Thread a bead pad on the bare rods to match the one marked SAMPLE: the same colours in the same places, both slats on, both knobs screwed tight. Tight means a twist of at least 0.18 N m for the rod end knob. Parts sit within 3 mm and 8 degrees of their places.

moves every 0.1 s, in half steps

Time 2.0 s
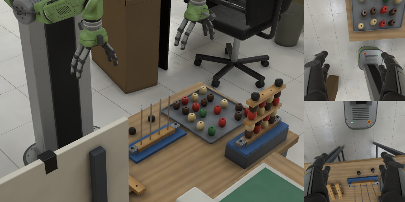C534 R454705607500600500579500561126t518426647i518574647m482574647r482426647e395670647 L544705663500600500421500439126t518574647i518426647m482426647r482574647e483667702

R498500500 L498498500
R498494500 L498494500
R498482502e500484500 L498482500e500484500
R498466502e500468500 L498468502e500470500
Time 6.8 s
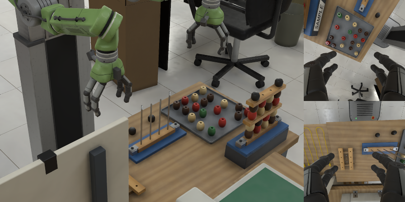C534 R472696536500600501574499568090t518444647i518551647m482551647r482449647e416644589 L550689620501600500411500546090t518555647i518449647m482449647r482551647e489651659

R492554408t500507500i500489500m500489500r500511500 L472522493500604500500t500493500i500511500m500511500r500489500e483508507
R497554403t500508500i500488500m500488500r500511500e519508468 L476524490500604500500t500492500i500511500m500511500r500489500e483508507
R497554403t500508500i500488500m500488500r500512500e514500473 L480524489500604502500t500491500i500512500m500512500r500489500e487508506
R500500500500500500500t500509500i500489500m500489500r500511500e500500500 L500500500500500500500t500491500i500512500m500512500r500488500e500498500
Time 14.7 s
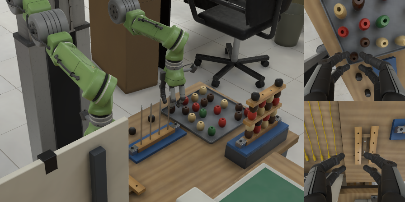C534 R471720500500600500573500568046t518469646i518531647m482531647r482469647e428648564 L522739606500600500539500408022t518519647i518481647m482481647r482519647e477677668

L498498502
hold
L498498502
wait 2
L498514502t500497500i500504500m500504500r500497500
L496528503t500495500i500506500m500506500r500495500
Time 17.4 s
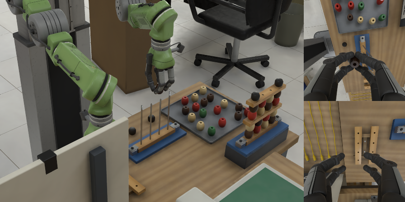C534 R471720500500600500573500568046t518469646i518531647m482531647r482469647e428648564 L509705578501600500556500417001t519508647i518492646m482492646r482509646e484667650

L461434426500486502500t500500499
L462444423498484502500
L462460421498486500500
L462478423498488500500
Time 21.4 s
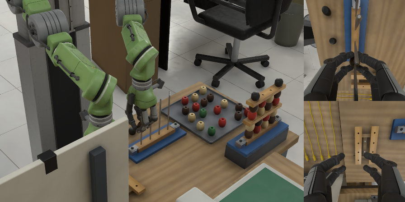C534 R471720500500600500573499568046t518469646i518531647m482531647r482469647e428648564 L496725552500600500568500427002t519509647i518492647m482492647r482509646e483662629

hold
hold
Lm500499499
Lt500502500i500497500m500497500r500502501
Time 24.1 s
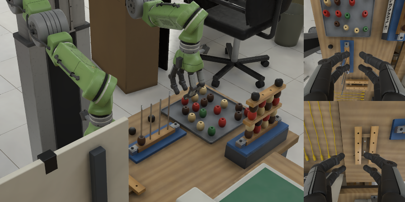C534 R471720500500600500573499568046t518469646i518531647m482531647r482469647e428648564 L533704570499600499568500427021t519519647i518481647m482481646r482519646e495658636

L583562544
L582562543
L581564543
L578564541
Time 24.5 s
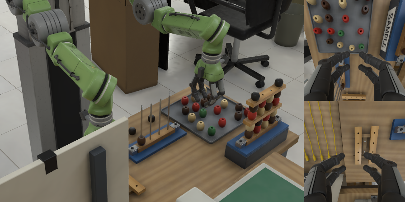C534 R471720500500600500573499568046t518469646i518531647m482531647r482469647e428648564 L551718579499600500568501427021t519519647i518481647m482481646r482519646e502663638

L574564540
L567564537
L547560526
L527554516
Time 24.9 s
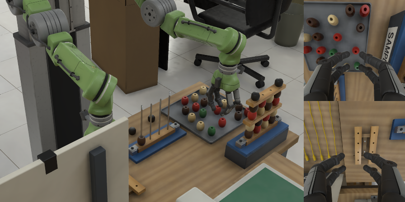C534 R471720500500600500573500568046t518469646i518531647m482531647r482469647e428648564 L565732586499600500568501427021t519519647i518481647m482481646r482519646e508665639

L511540506
L500524502
L496510501
hold
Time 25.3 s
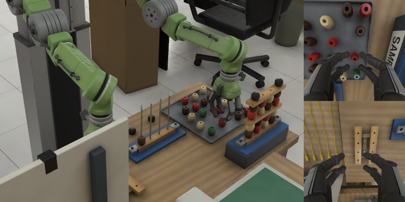C534 R471720500500600500573500568046t518469646i518531647m482531647r482469647e428648564 L567738587500600500568500427021t519519647i518481647m482481646r482519646e509666639

hold
hold
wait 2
L498500500
L498500498
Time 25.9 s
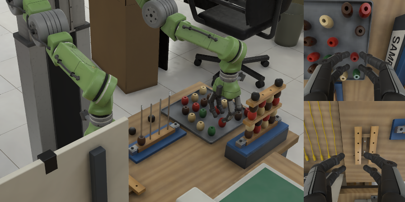C534 R471720500500600500573500568046t518469646i518531647m482531647r482469647e428648564 L567738587500600500568500427021t519519647i518481647m482481646r482519646e509666638

hold
hold
L498498502
hold
Re503490495 L498506502t500495500i500506500m500505500r500495500e505484495
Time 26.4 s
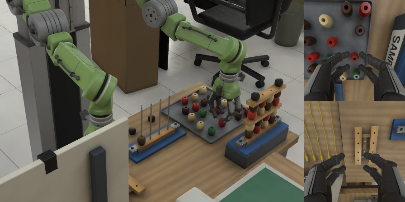C534 R471720500500600500573500568046t518469646i518531647m482531647r482469647e428648564 L567739587500600500568500427021t519518647i518481647m482481646r482518646e509666638

L498520500e507484493
L498528500t500495500i500506500m500505500e507492493
L496530503t500495500i500506500m500505500r500495500e505502495
L500516500m500505500r500495500e505500495
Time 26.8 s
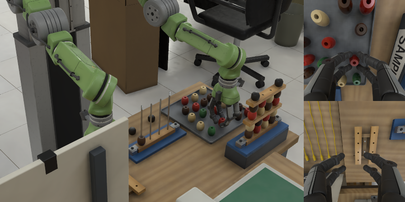C534 R471720500500600500573500568046t518469646i518531647m482531647r482469647e428647564 L566744587500600500568500427006t519511647i518489647m482488647r482512647e510664637

L498506502t500497499i500504498m500504499r500496499e504500497
L496500503500500500500t500497499i500505498m500504499r500496499e502500498
Lt500499500i500499500m500501500r500499500e502498498
Li500499501
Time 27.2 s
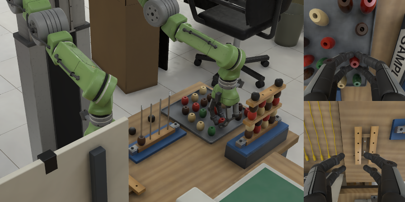C534 R471720500500600500573500568046t518469646i518531647m482531647r482469647e428647564 L566745587500600500568500427001t519509646i518491646m482491646r482510646e510664637

Li500498501r500500501
L500492502
L500480502
L494458499
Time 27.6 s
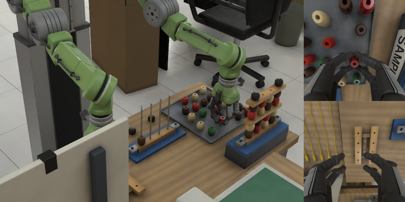C534 R471720500500600500573500568046t518469646i518531647m482531647r482469647e428647564 L566742587500600500568500427003t519509647i518490647m482490646r482510647e510664638

L485434495
L467422487
L445420477
L428424470
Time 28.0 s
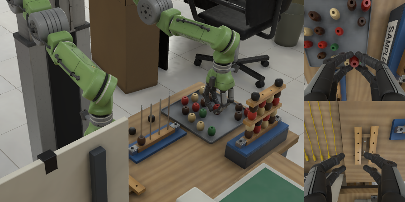C534 R471720500500600500573500568046t518469646i518531647m482531647r482469647e428647564 L558726583501600499568499427003t519509647i518490647m482490646r482510647e505663639

L421428467e471494495
L421430467e474492490
L421430465
L421432465
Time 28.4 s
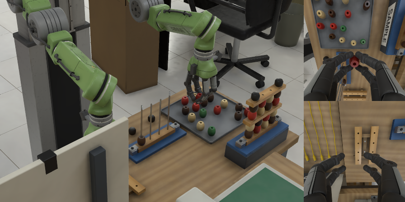C534 R471720500500600501573500568046t518469646i518531647m482531647r482469647e428646564 L541711575501600499568499427003t519509647i518490647m482490646r482510647e498661639

L421434467
R498498502 L417438464
L410450461
L406466460
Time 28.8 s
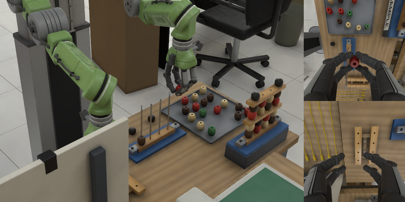C534 R471720500500600500573500568046t518469646i518531647m482531647r482469647e428647564 L523699567501600500568499427003t519509647i518490647m482490646r482510647e492656636

L406480460
L417492466
L432498471
L450498480
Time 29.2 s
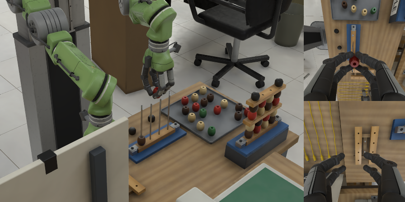C534 R471720500500600500573500568046t518469646i518531647m482531647r482469647e428647564 L507698560500600500568500427003t519509647i518490647m482490646r482510647e487653633

L468498489
L483498495
hold
hold
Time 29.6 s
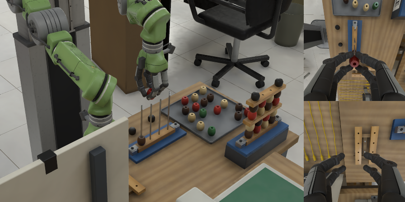C534 R471720500500600500573499568046t518469646i518531647m482531647r482469647e428647564 L503698558500600500568500427003t519509647i518490647m482490646r482510647e486653632

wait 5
L501500504
hold
hold
hold
L501502504
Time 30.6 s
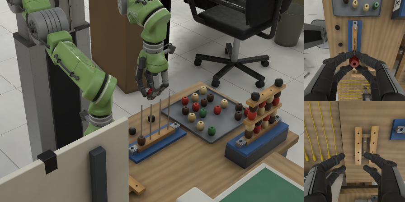C534 R471720500500600500573499568046t518469646i518531647m482531647r482469647e428647564 L504698559500600500568500427003t519509647i518490647m482490646r482510647e486653632

L501506504
L501516504
L500524502
L500526502
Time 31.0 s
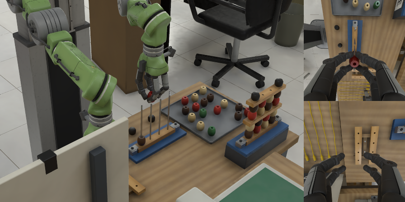C534 R471720500500600500573499568046t518469646i518531647m482531647r482469647e428647564 L504701559500600500568500427003t519509647i518490647m482490646r482510647e486655632

L498528502
L501540504
L501556504
L500572502
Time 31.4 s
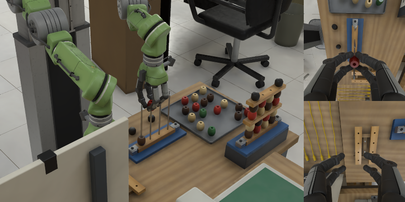C534 R471720500500600500573499568046t518469646i518531647m482531647r482469647e428647564 L504710559500600500568501427003t519509647i518490647m482490646r482510647e486658633

L498578502
L499566504
L501544504
L501522504
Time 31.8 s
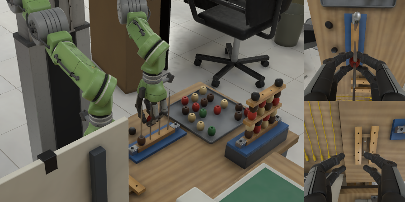C534 R471720500500600500573499568046t518469646i518531647m482531647r482469647e428647564 L504724559500600500568501427003t519509647i518490647m482490646r482510647e485663634

Lr500500499
hold
hold
L500498502t500506500i500495500m500495500r500506500
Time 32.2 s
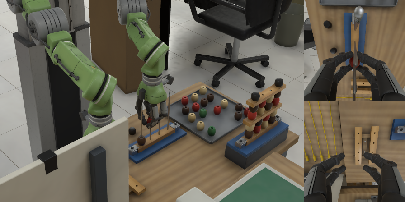C534 R471720500500600500573499568046t518469646i518531647m482531647r482469647e428647564 L504725559500600500568500427003t519509647i518490647m482490646r482510646e485663634

Lt500510500i500491500m500490500r500511500
Lr500511500
Lr500505500
Lm500498500
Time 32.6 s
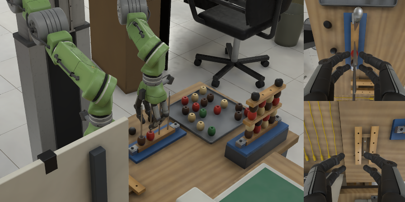C534 R471720500500600500573499568046t518469646i518531647m482531647r482469647e428647564 L504725559500600500568500427021t519519647i518482647m482481646r482520646e485663634

Lr500499500
L498496502
hold
L500490502
L500480502
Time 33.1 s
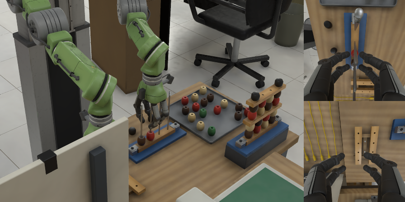C534 R471720500500600500573499568046t518469646i518531647m482531647r482469647e428647564 L504724559500600500568500427022t519519647i518481647m482481646r482519646e485663634

L500460502
L499438504
L501416504
L503404506
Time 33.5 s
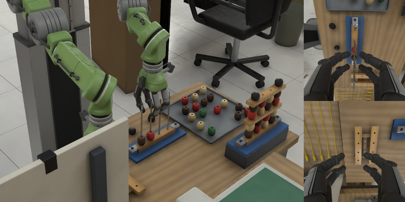C534 R471720500500600501573499568046t518469646i518531647m482531647r482469647e428647564 L504712559500600499568499427022t519519647i518481647m482481646r482519646e485659634

L520416521502502500500
L547444547502508500500
L569472567502512502500e516504536
L576490576502514502500e517512540
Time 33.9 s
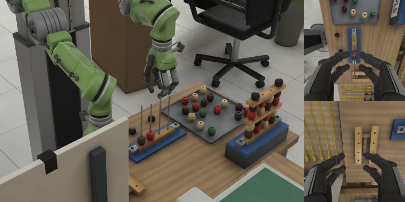C534 R471720500500600501573499568046t518469646i518531647m482531647r482469647e428647564 L512699567500600499564499423022t519519647i518481647m482481646r482519646e487656638

Re502498498 L576506576502516500500e514518536
L573518572502516500500
L569538567502516500500
L559560557500518500500
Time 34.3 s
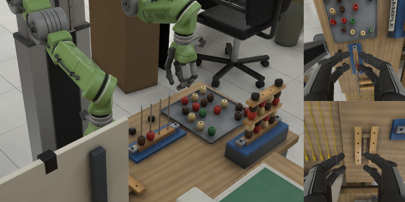C534 R471720500500600500573499568046t518469646i518531647m482531647r482469647e428647564 L528703582499600500555500416022t519519647i518481647m482481646r482519646e490661646

L544580545500518498500
L537588538500516498500
L530590533502514498500
L527588528500512498500
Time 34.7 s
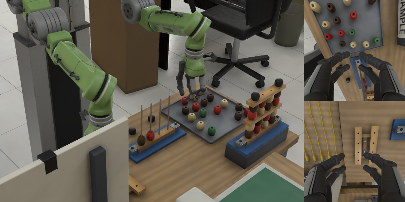C534 R471720500500600500573500568046t518469646i518531647m482531647r482469647e428647564 L537721590499600500544501410022t519519647i518481647m482481646r482519646e490669650

L520578521500510498500
L511566514500508498500
L505548507
L501532504
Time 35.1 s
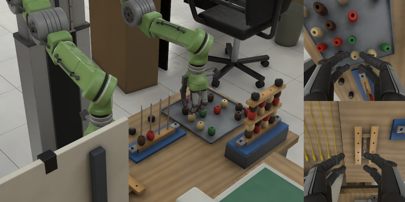C534 R471720500500600500573500568046t518469646i518531647m482531647r482469647e428647564 L540736593499600501539501408022t519519647i518481647m482481646r482519646e490672652

L498516502
hold
L498500500
hold
hold
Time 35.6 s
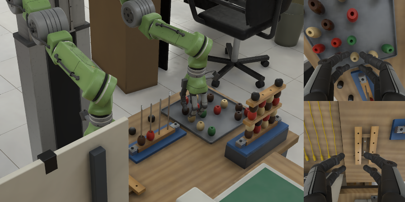C534 R471720500500600500573500568046t518469646i518531647m482531647r482469647e428647564 L540738593500600500539500408022t519519647i518481647m482481646r482519646e490673652

hold
L498514500t500497500i500503500m500502500r500498500
L498528500t500495500i500505500m500505500r500496500
L498530500t500495500i500505500r500496500
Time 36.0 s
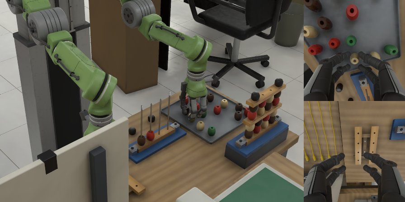C534 R471720500500600500573500568046t518469646i518531647m482531647r482469647e428647564 L540742593500600500539501408015t519515647i518484647m482484646r482517646e490673652

L498524500t500495500i500506500m500505500r500496500
L498514502t500495500i500505500m500505500r500496500
Lm500505500r500496500
Lr500495500
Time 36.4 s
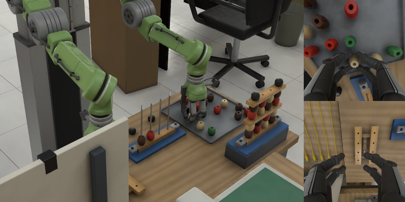C534 R471720500500600500573500568046t518469646i518531647m482531647r482469647e428647564 L540745593500600500539500408005t519510647i518489647m482489647r482512646e490674651

Lt500497499i500506498m500504499r500496499
hold
Lt500497499m500504498r500497498
L498488502r500497499
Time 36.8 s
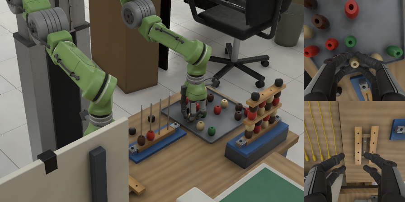C534 R471720500500600500573500568046t518469646i518531647m482531647r482469647e428647564 L540745593500600500539500408000t519508646i518493646m482491646r482511646e490674651

L498472502m500503499
L498448498
L495428497500496500500
L483414487500492500500m500502499
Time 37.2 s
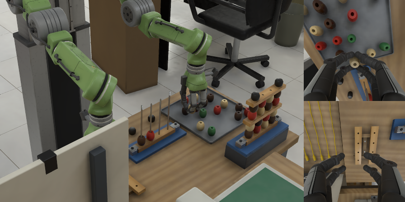C534 R471720500500600500573500568046t518469646i518531647m482531647r482469647e428647564 L539732592500600500541500409000t519508646i518493646m482491646r482511646e490672652

L472406477500488500500r500498499
L464406470500484500500i500502499
L462408466500484502500t499500500m500501500
L461410464500482502500
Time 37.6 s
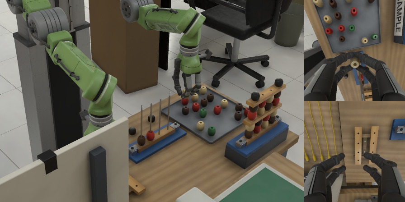C534 R471720500500600500573500568046t518469646i518531647m482531647r482469647e428647564 L532713586501600499551499414000t519508646i518493646m482490646r482511646e489667650

L461410462500482502500m500502499
L454416459502482502500t500499499
L447426452500482502500
L442450447500484502500
